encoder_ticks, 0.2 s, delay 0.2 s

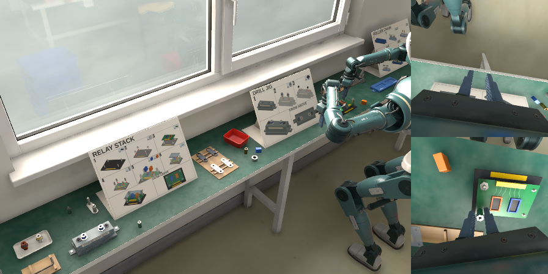R joints 95 30 -102 96 -87 80 -136, 473 -108 47, 0 1 -100, -35 94 1, 21. L joints 123 84 -111 134 100 -96 46, 302 321 131, -1 0 -100, 6 100 0, 28. Torso joints 269. Base. Camera -556 1715 1229, 63 -48 -61, -61 -79 0
3126,2393,893,3135,1062,2958,499,21,3446,3006,780,3576,3188,954,2575,28,269,0,0,2048

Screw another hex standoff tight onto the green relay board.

3126,2393,893,3135,1062,2957,498,0,3446,3005,780,3576,3188,954,2576,28,269,0,0,2048
